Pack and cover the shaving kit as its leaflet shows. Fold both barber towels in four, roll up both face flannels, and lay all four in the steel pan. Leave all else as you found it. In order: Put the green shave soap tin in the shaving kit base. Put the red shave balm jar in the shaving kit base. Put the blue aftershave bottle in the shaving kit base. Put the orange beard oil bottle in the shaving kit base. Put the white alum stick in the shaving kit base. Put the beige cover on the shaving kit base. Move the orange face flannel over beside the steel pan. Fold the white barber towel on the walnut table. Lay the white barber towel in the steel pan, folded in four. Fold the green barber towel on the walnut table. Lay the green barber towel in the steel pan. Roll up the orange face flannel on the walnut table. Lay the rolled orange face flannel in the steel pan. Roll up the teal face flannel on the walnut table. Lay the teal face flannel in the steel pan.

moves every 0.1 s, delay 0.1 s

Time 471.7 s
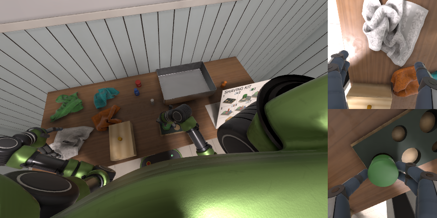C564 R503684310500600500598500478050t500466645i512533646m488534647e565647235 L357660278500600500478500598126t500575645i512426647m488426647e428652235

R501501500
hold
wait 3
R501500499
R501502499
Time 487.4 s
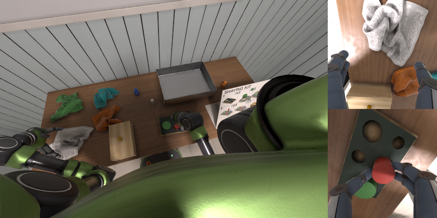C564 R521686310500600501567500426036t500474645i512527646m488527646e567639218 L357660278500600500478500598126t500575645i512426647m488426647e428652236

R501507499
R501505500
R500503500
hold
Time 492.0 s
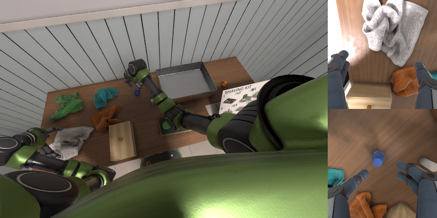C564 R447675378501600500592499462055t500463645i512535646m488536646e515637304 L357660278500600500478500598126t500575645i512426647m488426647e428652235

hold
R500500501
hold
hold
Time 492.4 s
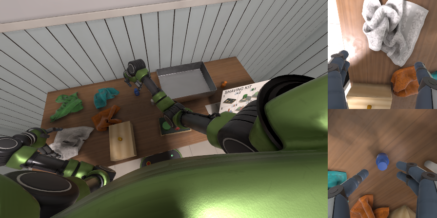C564 R445677380500600501592500462055t500463645i512535646m488536646e514636306 L357660278500600500478500598126t500575645i512426647m488426647e428652235

hold
R501501499
R501502499t500501500m500499500
R502507499
R502512499m500500501
R502519499t500504500i500497500m500497500
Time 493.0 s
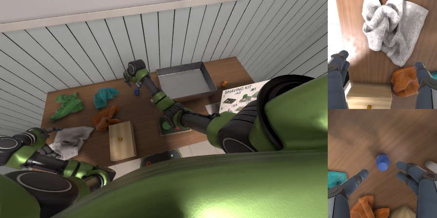C564 R445678380500600501592500462055t500464645i512535646m488536646e514636306 L357660278500600500478500598126t500575645i512426647m488426647e428652235

R501523500t500501500i500498500m500498500
R501525499t500504500i500497500m500497500
R501525499t500500501i500500501m500500501
R501524499t500500501i500499500m500499500
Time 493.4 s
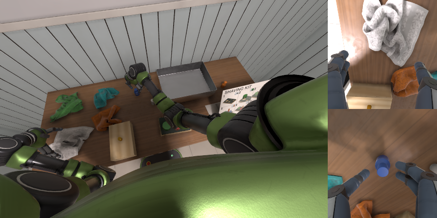C564 R445684380500600500592500462050t500466645i512533646m488534646e515636305 L357660278500600500478500598126t500575645i512426647m488426647e428652235

R501521499t500499500
R502515499
R502509499
hold
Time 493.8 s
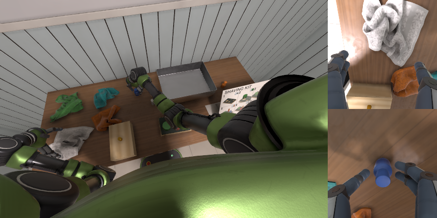C564 R445692380500600500592500462049t500466646i512533646m488533646e515637305 L357660278500600500478500598126t500575645i512426647m488426647e428652235

R501502500
R501500500
hold
hold
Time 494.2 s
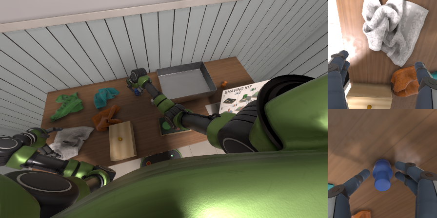C564 R445693380500600501592500462049t500466645i512533646m488533646e515637305 L357660278500600500478500598126t500575645i512426647m488426647e428652235

hold
hold
hold
R502499499
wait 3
Rt500504500i500496500m500496500
Rt500512500i500488500m500488500
Rt500512500
Rt500512500i500488500m500488500
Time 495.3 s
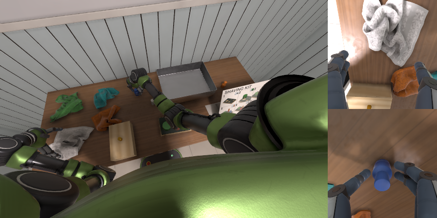C564 R446693380500600501592500462037t500472646i512527646m488527647e515637305 L357660278500600500478500598126t500575645i512426647m488426647e428652235

Rt500501500i500499500m500499500
Rt500505498i500497499m500497499
Rt500510496i500494497m500493497
Rt500513495i500491497m500491497
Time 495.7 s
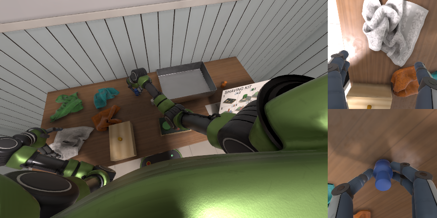C564 R446693380500600501592500462031t500476646i512523647m488524647e515637305 L357660278500600500478500598126t500575645i512426647m488426647e428652235

Rt500513496i500490497m500489497
hold
hold
R501496499
R502491499
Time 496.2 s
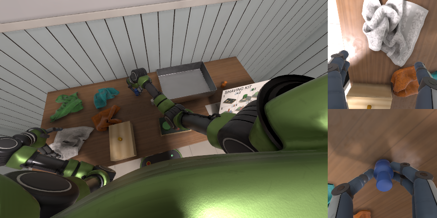C564 R446693380500600501592500462029t500477645i512523646m488524647e515637304 L357660278500600500478500598126t500575645i512426647m488426647e428652235

R502480498
R504469497
R506458495
R509452492500501500500
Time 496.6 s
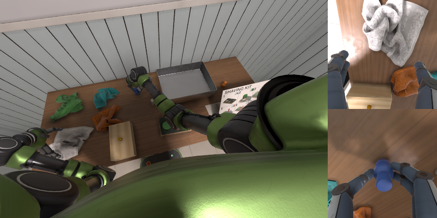C564 R446686379500600501592500462029t500477645i512523646m488524647e516637304 L357660278500600500478500598126t500575645i512426647m488426647e428652235

R516455486499502500500
R524462479499503500500
R534473472499504500500
R542481467500505500500
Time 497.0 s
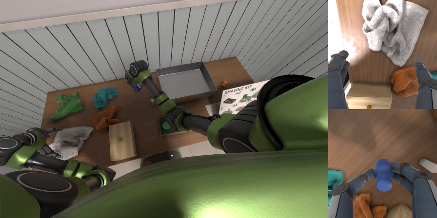C564 R451673375499600501592501460029t500477645i512523646m488524647e519640300 L357660278500600500478500598126t500575645i512426647m488426647e428652235

R547487463500506500500
R549490461500506499500
R550492460499506499500
R550493460499506499500
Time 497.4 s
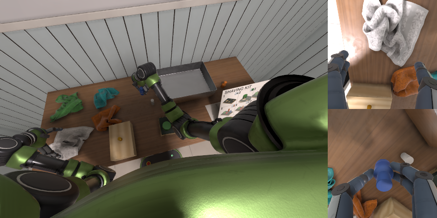C564 R465669364499600501589501454029t500477645i512523646m488524647e529647289 L357660278500600500478500598126t500575645i512426647m488426647e428652235

R550493460499506500500
R551493460499506500500
R552494462500506500500
R553496463500506499500
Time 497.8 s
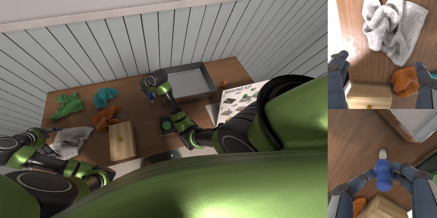C564 R478667354499600501586501449029t500477645i512523646m488524647e536651280 L357660278500600500478500598126t500575645i512426647m488426647e428652235

R555499466500506499500
R556502469499507499500
R557504471499507500500
R557505472499507500500
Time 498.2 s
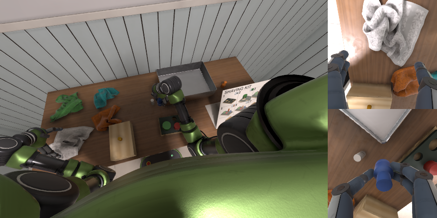C564 R497666342499600501582501443029t500477645i512523646m488524647e548653263 L357660278500600500478500598126t500575645i512426647m488426647e428652235

R557505473500507500500
R557505473500506499500
R556506474500506499500
R553510474500506499500
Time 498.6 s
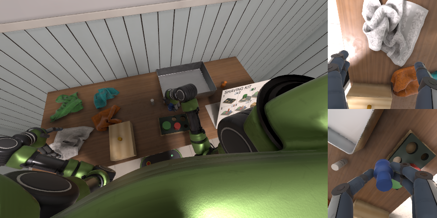C564 R512668335499600501578501438029t500477645i512523646m488524647e552652251 L357660278500600500478500598126t500575645i512426647m488426647e428652235

R546518478500505499500
R539527481500504499500
R529534486i500489497m500488496
R519531490
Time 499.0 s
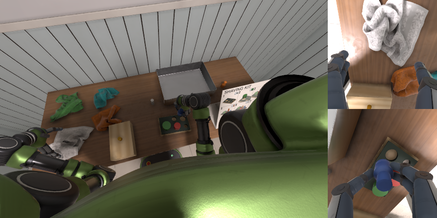C564 R527673328500600501574501433029t500477645i512523646m488524647e551649236 L357660278500600500478500598126t500575645i512426647m488426647e427652235

R510521495500501500500
hold
hold
hold
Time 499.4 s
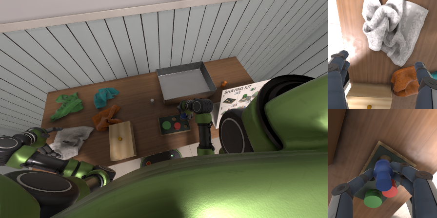C564 R532681326500600500574501432029t500477645i512523646m488523646e549647230 L357660278500600500478500598126t500575645i512426647m488426647e428652236

hold
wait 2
R501500499500501500500
R501501499500503500500
R502502499500507500500
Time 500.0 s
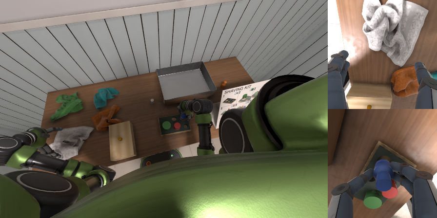C564 R532681326500600500573500431029t500477645i512523646m488523646e549647230 L357660278500600500478500598126t500575645i512426647m488426647e428652235

R502504499500511500500
R502505498500514500500
R502506498500515500500
R502506498500516500500
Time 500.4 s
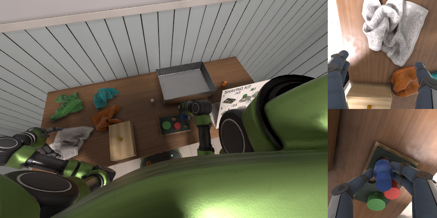C564 R532682325500600500565500424029t500477645i512523646m488523646e550647229 L357660278500600500478500598126t500575645i512426647m488426647e428652235

R502506499500515500500
R502504499500512500500
R502503499500509499500
hold
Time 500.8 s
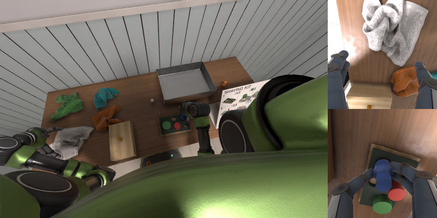C564 R533684325500600500552500415029t500477645i512523646m488523646e552646226 L357660278500600500478500598126t500575645i512426647m488426647e428652235

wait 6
R500500500
hold
hold
R500500499
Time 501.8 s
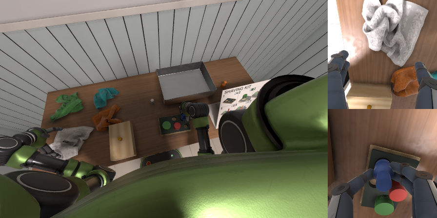C564 R533685325501600500550500413029t500477645i512523646m488523646e552646226 L357660278500600500478500598126t500575645i512426647m488426647e428652235

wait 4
R501500499
hold
R502501500
R502502500
R502503500
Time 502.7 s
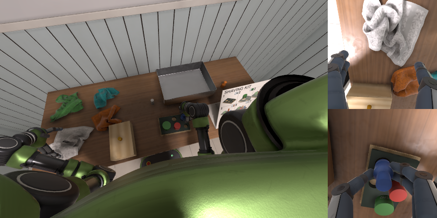C564 R533685325501600500550500413029t500477645i512523646m488523646e553646226 L357660278500600500478500598126t500575645i512426647m488426647e428652235

R501504499
R501506499
R501507499
R501508499
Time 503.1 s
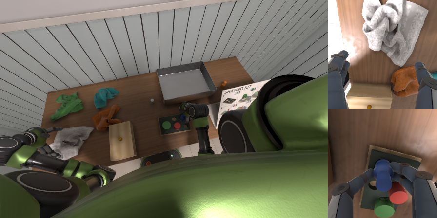C564 R533687325501600500550499413029t500477645i512523646m488523646e552645226 L357660278500600500478500598126t500575645i512426647m488426647e428652235

R501508500
R501508500
R501507500
R500505499
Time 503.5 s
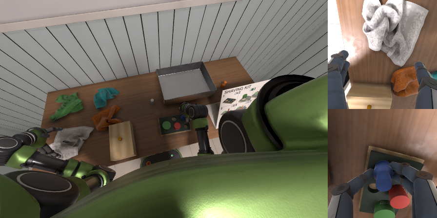C564 R533689325501600500550499413029t500477645i512523646m488523646e552645225 L357660278500600500478500598126t500575645i512426647m488426647e428652235

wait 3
R501501499t500509498i500492498m500491498
R501500499t500503499i500497499m500497499
Rt500499500i500501500m500501500
Rt500498500i500502500m500502500
Rt500497500i500504500m500503500
Rt500496500i500504500m500504500
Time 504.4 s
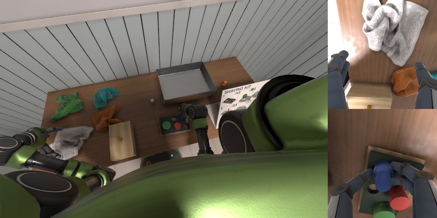C564 R533690325501600500550500413033t500474645i512524646m488525646e552645225 L357660278500600500478500598126t500575645i512426647m488426647e428652235

Rt500491500i500508500m500508500
Rt500493500
hold
R501497500 L501497499
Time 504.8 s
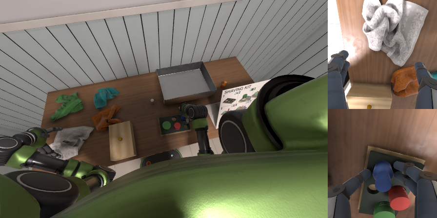C564 R533690325501600500550499413048t500467645i512532646m488532646e552645225 L357660278500600500478500598126t500575645i512426647m488426647e428652235

R501492500e500492500 L501492499e500493500
R500484500e500484500 L501484499e500484500
R500476499e500476500 L501475499e500476500
R501468499e500473500 L501468499e498472501
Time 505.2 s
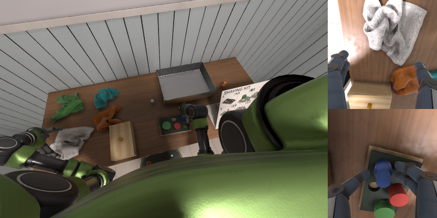C564 R533689325501600500550500413049t500466645i512532646m488533646e552646225 L357660278500600500478500598126t500575645i512426647m488426647e427653235

R501466499e499472500 L501466499e497471501
R501468499e499472500 L501467500e498471501
R501471500e499472500 L501470500e499471500
R501470500e499471500 L501470500e499471500
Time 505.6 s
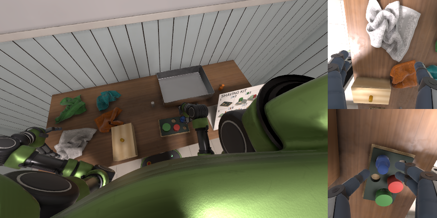C564 R533688325501600500550500413049t500466645i512532646m488533646e552645225 L357659278500600500478500598126t500575645i512426647m488426647e427652236

R501471500e500471500 L501471499e500471500
R501471499e500471499 L501470499e500471500
R501471499e500471499 L501470499e500471500
R500471499e500471499 L501470499e500471500
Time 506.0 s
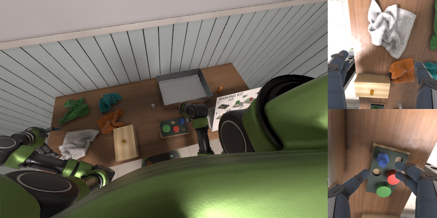C564 R533688325501600500550500413049t500466645i512532646m488533646e552645225 L357659278500600500478500598126t500575645i512426647m488426647e427652236

R500473499e500471499 L501472499e501471500
R501478499e500471499 L501478499e504472499
R501486499e499479499 L501486499e504480499
hold
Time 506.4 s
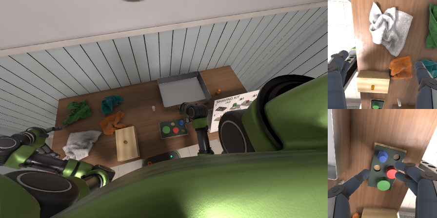C564 R533689325501600500550500413049t500466645i512532646m488533646e553646225 L357659278500600500478500598126t500575645i512426647m488426647e427653236

hold
hold
hold
R501498503
R502498507t500501500
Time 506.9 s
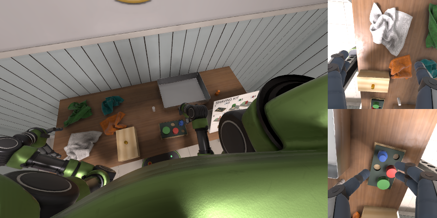C564 R533690325501600500550499413049t500466645i512532646m488533646e553645225 L357660278500600500478500598126t500575645i512426647m488426647e428652235

R505497517500501501500t500500501
R508495528t500501500
R511493540500502501500t500504500i500497500m500497500
R512492550t500501499i500500501m500500501
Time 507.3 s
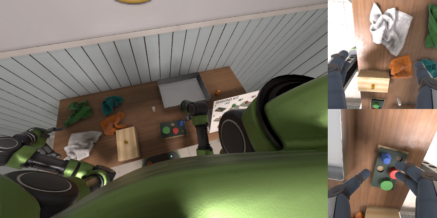C564 R535689333500600500549500413048t500467645i512532646m488533646e550648233 L357660278500600500478500598126t500575645i512426647m488426647e428652236

R514491556t500504499i500497500m500497500
R515491558500502500500t500501500i500499500m500499500 L501499500
R517490558t500499501i500499500
R519491557501502500500
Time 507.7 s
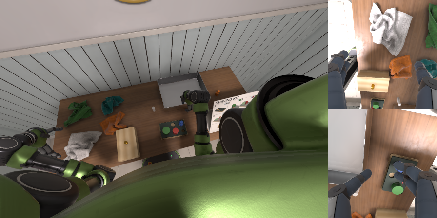C564 R539686350499600499547500412044t500469645i512531647m488531647e548653251 L357660278500600500478500598126t500575645i512426647m488426647e428652235

R525492553t500499500
R531493548
R539495543
R546497539
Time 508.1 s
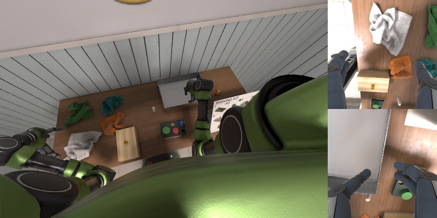C564 R547684366499600500546500411045t500468645i512531647m488531647e548653268 L357660278500600500478500598126t500575645i512426647m488426647e428652235

R550499535
R553499534
R553499533
R553499533
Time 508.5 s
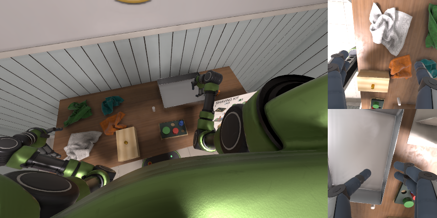C564 R561684376499600500546500411045t500468645i512531647m488531647e551652278 L357660278500600500478500598126t500575645i512426647m488426647e428652235

R553499533
R553499533
R553499533
R554500531
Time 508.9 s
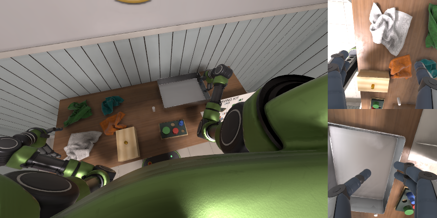C564 R577685387499600500546500411045t500468645i512531647m488531647e557649290 L357660278500600500478500598126t500575645i512426647m488426647e428652235

R555502527
R556506522
R557509516
R558512512
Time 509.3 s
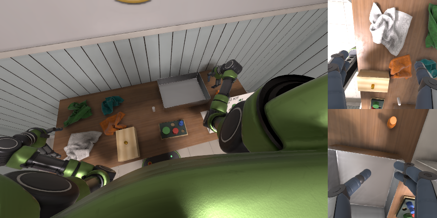C564 R597686396499600500546500411045t500468645i512531647m488531647e568642303 L357660278500600500478500598126t500575645i512426647m488426647e428652235

R557516508
R555520505
R547527502
R538534499
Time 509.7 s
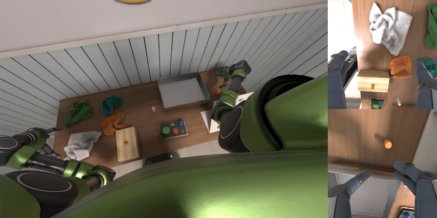C564 R612691398499600500546500411045t500468645i512531647m488531647e574637308 L357660278500600500478500598126t500575645i512426647m488426647e427652235

R527538497
R519537496
R511529496
R506519497
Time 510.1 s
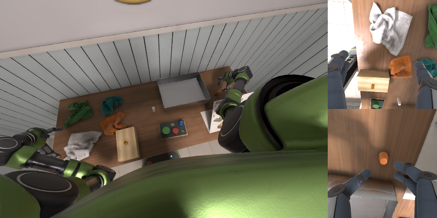C564 R621704398499600500546500411045t500468645i512531647m488531647e582631312 L357660278500600500478500598126t500575645i512426647m488426647e427652235

R502510497
hold
hold
hold
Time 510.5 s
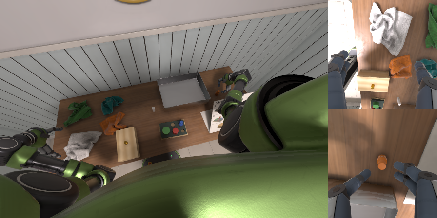C564 R622707397499600500546501411045t500468645i512531647m488531647e582631313 L357660278500600500478500598126t500575645i512426647m488426647e427652235

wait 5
R498502499
R498506499i500499500
R497512499m500499500
R497517499t500503500i500496500m500496500
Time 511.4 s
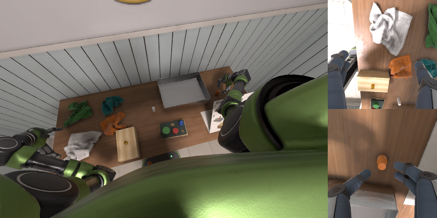C564 R622709397499600500546500411045t500468645i512530647m488531647e582630313 L357660278500600500478500598126t500575645i512426647m488426647e427652235

R497519499i500497500m500497500
R497519500i500497500m500497500
R498516499t500505500i500496500m500495500
R498513499t500503499i500497499m500497499
